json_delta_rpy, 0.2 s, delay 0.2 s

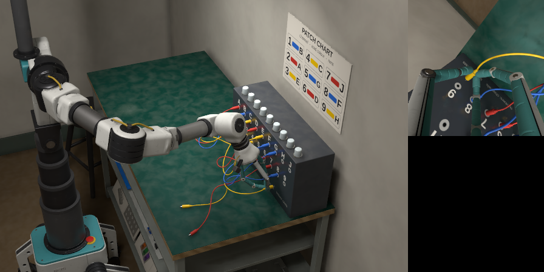R 661 -530 118, 40 -15 -90, -18 95 -24, 5, tips 0 -13 198, 1 5 197, -7 5 199. Base. Camera -79 -1931 1489, 28 76 -59, 94 -35 0

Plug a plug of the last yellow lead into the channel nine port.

{"arm": {"grip": 0.00, "thumb": {"thumb_x": 0.0, "thumb_y": -2.8, "thumb_z": 1.4}, "index": {"index_x": 2.4, "index_y": 1.5, "index_z": 1.0}, "middle": {"middle_x": -2.5, "middle_y": 1.5, "middle_z": 1.0}}}
